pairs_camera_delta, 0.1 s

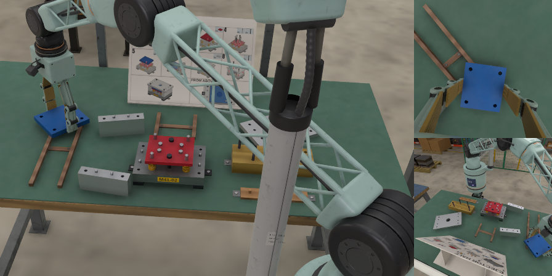R -461 -69 1705, -5 78 63, -66 -50 57, 116. Base. Camera 1069, 5 -78 -63

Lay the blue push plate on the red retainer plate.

position x=+0 y=-5 z=-4 rotation rx=+0.1 ry=+0.0 rz=+0.1 grip=-12 | base forward=+0 left=+0 turn_left=+0.0
